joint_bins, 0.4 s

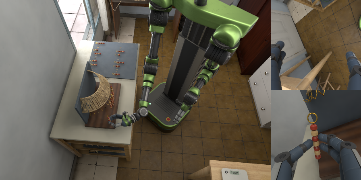R joints -33 23 56 74 45 38, 708 -67 107, 66 -73 -16, -74 -60 -29, 11, tips 0 -14 145, 12 13 147, -12 14 147. L joints 8 -34 135 0 -108 0, 300 253 22, 52 7 -85, -84 -11 -53, 126, tips 0 75 145, 12 -74 147, -12 -74 146. Torso joints 595. Base. Camera 917 385 1340, -36 -35 -86, -70 71 0

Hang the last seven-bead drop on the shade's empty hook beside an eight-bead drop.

118 141 122 165 184 76 0 128 128 128 128 128 128 128 128 128 128 128 128 128 128 128 255 128 128 128 128 128 128 128 128 128 128 128 128 128
